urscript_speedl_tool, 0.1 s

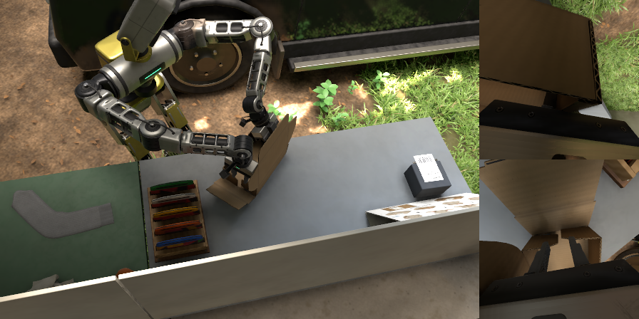R 67 1288 669, 1 100 -1, -86 1 51, 38. L 209 1340 845, 49 81 -31, 53 1 85, 10. Base. Camera 2146, 4 87 50, 100 -5 0

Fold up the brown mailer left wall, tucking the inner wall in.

speedl(in_tool([-0.013, -0.016, -0.085, 0.28, -0.01, 0.09]), a=5) # right
rq_move(166) # right
speedl(in_tool([-0.033, 0.001, -0.043, 0.00, 0.00, 0.00]), a=5) # left
rq_move(239) # left
set_base([0.000, 0.000, 0.00])
